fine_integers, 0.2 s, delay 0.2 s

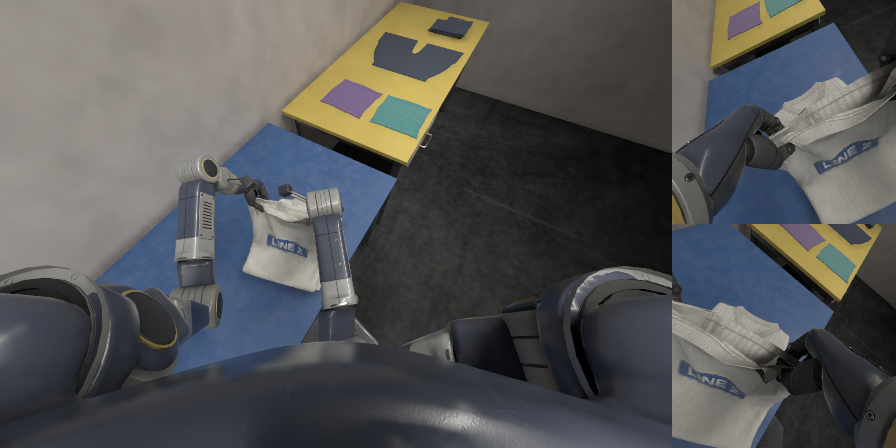R 429 57 243, -16 26 -95, 92 -32 -24, 2, tips 13 40 123, 22 56 126, 5 58 125, -12 54 121, -27 53 109. L 483 245 243, -29 -10 -95, -92 32 24, 1, tips 21 -43 123, 23 -61 126, 5 -57 124, -11 -48 120, -28 -54 109. Base. Head 0 62. Camera 97 2 861, 47 0 -88, 0 -100 0
42854,5702,24293,-23279,-16219,-237,241,1324,3973,12346,2187,5643,12567,499,5787,12528,-1216,5410,12069,-2695,5267,10913,48325,24544,24305,16778,-22937,-1287,75,2065,-4309,12259,2257,-6059,12607,521,-5709,12406,-1140,-4840,12009,-2763,-5403,10928,0,0,0,14,10821

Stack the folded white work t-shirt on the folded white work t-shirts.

44562,5193,21955,-23089,-15885,115,0,2148,8041,9846,1943,3205,11388,499,4433,11876,-1173,5070,11923,-2700,5261,10913,50095,23991,21906,16668,-22711,-1743,0,2171,-8018,9856,1905,-3300,11311,512,-4701,11901,-1214,-4783,11937,-2756,-5400,10929,20,-7,-1,14,10801
